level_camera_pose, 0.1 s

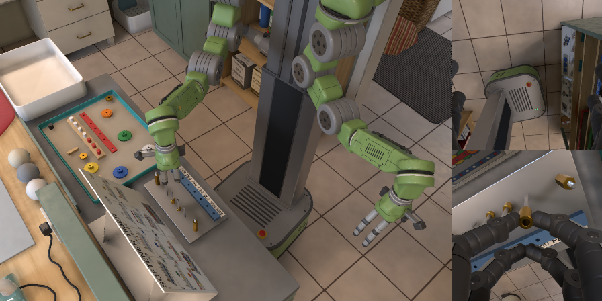R -146 1023 729, 0 100 0, -21 0 98, 8, tips 18 -12 146, 18 12 147, -18 4 146, -18 -7 146. L 467 1010 562, 0 100 0, -86 0 -51, 126, tips 18 74 147, 18 -74 147, -18 -74 147, -18 74 147. Base. Camera 1135, 2 77 63, 100 -2 0
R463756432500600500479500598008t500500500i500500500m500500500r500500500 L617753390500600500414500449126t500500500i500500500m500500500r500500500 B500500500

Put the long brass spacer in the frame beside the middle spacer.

R463756432500600500479500598000t500511495i500484494m500485492r500515493
